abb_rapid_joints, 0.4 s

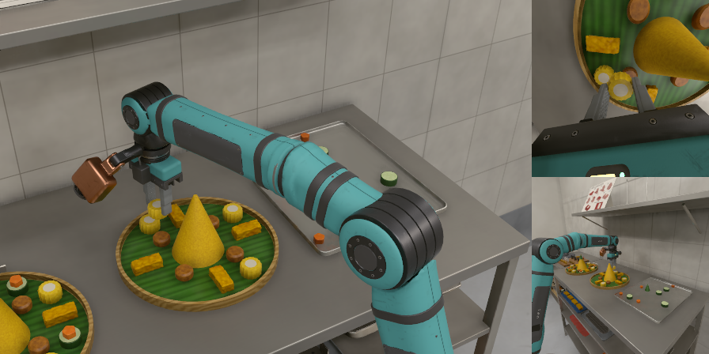R joints -24 17 79 0 84 -90, 759 317 95, 0 -1 -100, -91 -42 1, 38. Base. Camera -423 566 1023, 75 -31 -58, -37 -93 2
MoveAbsJ [-24.5,16.7,79.5,-0.2,83.9,-90.5], vmax, fine, tool0;
g_MoveTo 37.6;
Set_base [0.0,0.0,0.0];

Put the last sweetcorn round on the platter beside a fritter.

MoveAbsJ [-31.2,9.9,88.9,0.2,81.0,-89.6], vmax, fine, tool0;
g_MoveTo 36.3;
Set_base [-0.2,0.1,0.0];
